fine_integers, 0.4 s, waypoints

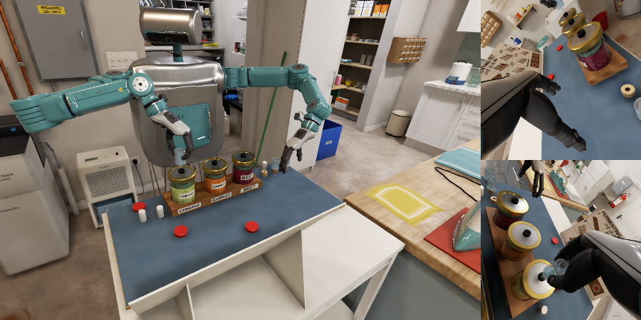R 403 -129 1112, 0 0 -100, 82 57 0, 26, tips 16 26 124, 22 67 125, 4 67 125. L 502 261 1024, 0 -1 -100, -27 96 -1, 96, tips 15 13 123, 21 -106 124, 4 -107 125. Base. Camera 1086 -331 1480, -74 46 -49, 51 86 4
40328,-12911,111159,-14618,-27771,57,2593,1572,2588,12392,2181,6663,12525,422,6699,12474,50230,26087,102430,4198,-31106,95,9600,1545,1264,12283,2081,-10603,12404,375,-10672,12486,0,0,0

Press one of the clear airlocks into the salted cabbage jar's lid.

40369,-12838,109794,-14618,-27767,58,1058,1972,5488,11392,2004,4669,11819,422,5699,12174,50254,26109,102407,4199,-31104,95,9600,1538,1265,12326,2076,-10638,12392,457,-10732,12474,-1,2,0
